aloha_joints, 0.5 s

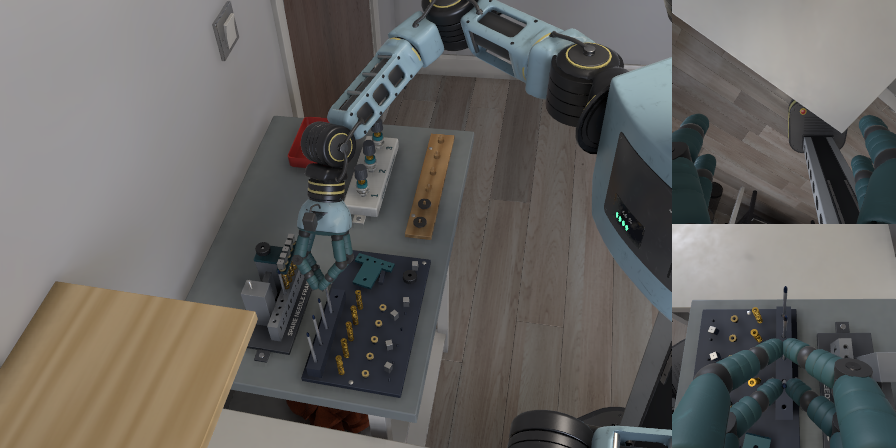R joints 91 82 -108 108 -73 44 -130, 483 -295 131, 33 47 -82, 82 -58 0, 0, tips 19 -7 131, 19 6 131, -19 9 131, -19 -8 131. L joints 150 46 -147 109 -56 75 -52, 443 260 285, 0 0 -100, 0 -100 0, 112, tips 19 66 131, 19 -66 131, -19 -66 131, -19 66 131. Torso joints 780. Base. Camera 628 460 1072, -16 -66 -73, -93 35 -11
[2.620, 0.812, -2.561, 1.898, -0.974, 1.307, -0.911, 1.00, 0.019, 0.066, 0.131, 0.019, -0.066, 0.131, -0.019, -0.066, 0.131, -0.019, 0.066, 0.131, 1.582, 1.432, -1.880, 1.888, -1.272, 0.773, -2.272, 0.00, 0.019, -0.007, 0.131, 0.019, 0.006, 0.131, -0.019, 0.009, 0.131, -0.019, -0.008, 0.131, 0.780, 0.000, 0.000, 0.000]

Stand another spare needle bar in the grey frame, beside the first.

[2.623, 0.806, -2.564, 1.893, -0.967, 1.308, -0.916, 1.00, 0.019, 0.066, 0.131, 0.019, -0.066, 0.131, -0.019, -0.066, 0.131, -0.019, 0.066, 0.131, 1.696, 1.330, -1.900, 1.666, -1.116, 0.896, -2.397, 0.00, 0.019, -0.005, 0.130, 0.019, 0.001, 0.129, -0.019, 0.004, 0.129, -0.019, -0.004, 0.129, 0.779, 0.000, 0.000, 0.000]
